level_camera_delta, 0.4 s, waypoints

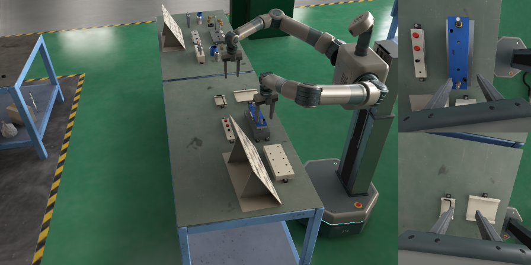R 152 1196 2050, 0 100 0, 99 0 13, 67. L 308 1245 1637, 0 100 0, 95 0 30, 76. Base. Camera 1360, -3 63 78, 100 5 0

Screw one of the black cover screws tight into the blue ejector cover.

R500500500500500500500 L500500500500381500500 B500500500
